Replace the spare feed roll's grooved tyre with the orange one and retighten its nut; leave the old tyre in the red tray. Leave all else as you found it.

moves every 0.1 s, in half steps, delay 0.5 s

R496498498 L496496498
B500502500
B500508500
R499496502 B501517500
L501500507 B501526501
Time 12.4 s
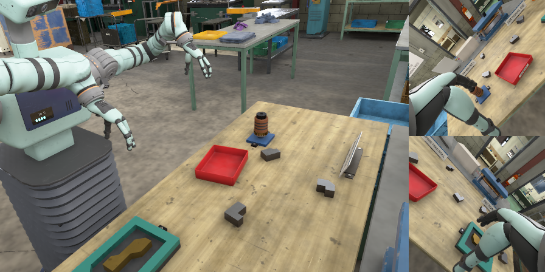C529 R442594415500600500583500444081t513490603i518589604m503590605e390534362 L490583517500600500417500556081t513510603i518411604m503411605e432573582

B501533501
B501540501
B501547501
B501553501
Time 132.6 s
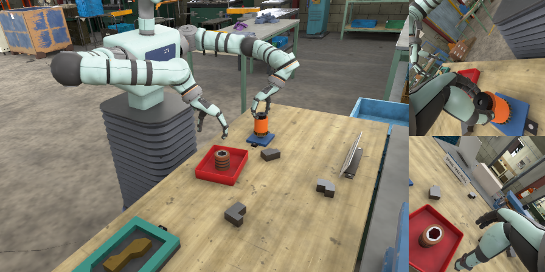C529 R503607446499600500589501454075t513496605i518583606m503582606e411549436 L550622505500600500587500549042t516488604i517433605m503434605e547574582

L496448524500474500500
L493456536499472502500
L491470542499476502500t500501500
L489484541500480500500
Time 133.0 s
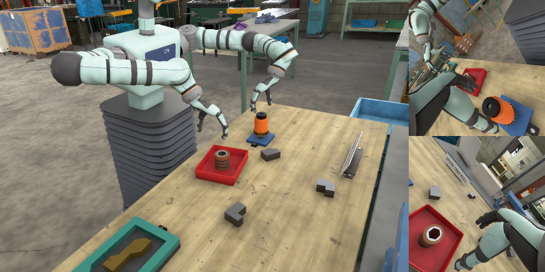C529 R503607446499600500589501454075t513496605i518583606m503582606e411549436 L550612505500600500580500560078t513506605i518415605m503416605e549568587

L493494525500488500500
hold
L499498502
hold
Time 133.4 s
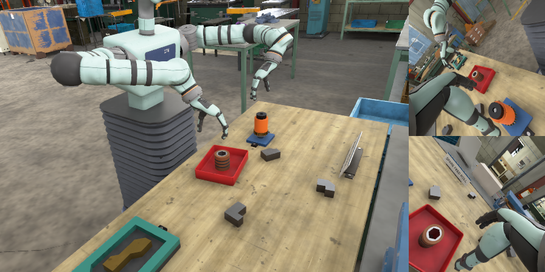C529 R503607446499600500589501454075t513496605i518583606m503582606e411549436 L549601510501600500566500575081t513510604i518411604m503411605e551562597

hold
hold
hold
hold
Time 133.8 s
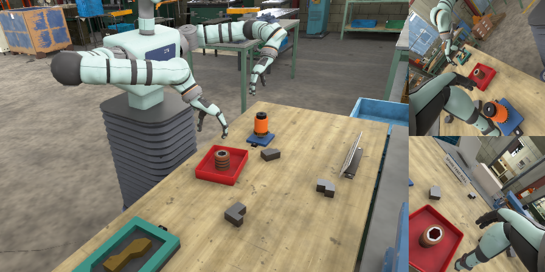C529 R503607447499600500589501454075t513496605i518583606m503582606e411549436 L548599515501600500558500581081t513511603i518411604m503411605e552560604

hold
hold
hold
hold
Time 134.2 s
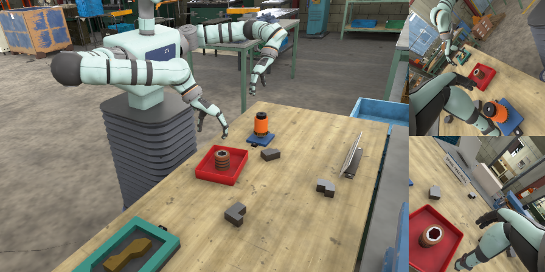C529 R503607447499600500589501454075t513496605i518583606m503582606e411549436 L548600515500600500559500581081t513511603i518411604m503411605e552560604

hold
hold
hold
hold
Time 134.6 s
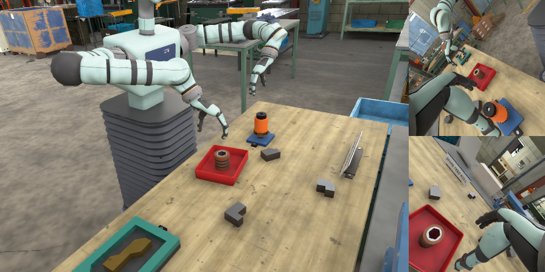C529 R503607447499600500589501454075t513496605i518583606m503582606e411549436 L548600515500600500559500581081t513511603i518411604m503411605e552560604

done
